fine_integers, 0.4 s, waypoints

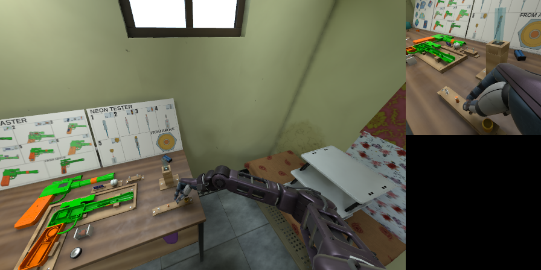R 417 37 47, -37 60 -71, 85 53 0, 0, tips 12 33 105, 13 47 106, 6 37 58, -9 35 51, -18 34 47. Base. Camera 137 -16 560, 79 -13 -61, -16 -99 0
41709,3749,4735,-11721,-21094,-4837,0,1243,3301,10520,1330,4708,10648,557,3716,5773,-852,3493,5142,-1833,3385,4661,0,0,0

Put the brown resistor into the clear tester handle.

44416,4135,17788,-11719,-21093,-4817,0,1277,4103,10349,1432,3916,10421,554,3714,5787,-856,3496,5133,-1807,3391,4652,-7,-7,-2
